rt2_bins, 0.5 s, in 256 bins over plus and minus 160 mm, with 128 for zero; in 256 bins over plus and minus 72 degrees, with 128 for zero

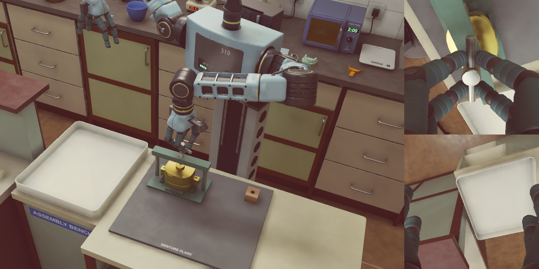R 367 -311 377, 0 0 -100, 0 100 0, 112, tips 19 -66 131, 19 66 131, -19 66 131, -19 -66 131. L 433 105 186, -2 0 -100, 100 -9 -2, 4, tips 19 10 131, 19 -11 131, -19 -10 131, -19 10 131. Base. Camera 1216 701 1036, -64 -43 -63, -60 80 7

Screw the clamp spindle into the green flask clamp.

0 128 128 128 128 128 128 0 128 128 128 128 128 128 128 128 128 128 128 128 113 124 145 128 127 128 185 128 143 129 128 113 130 128 113 130 128 144 130 128 128 128
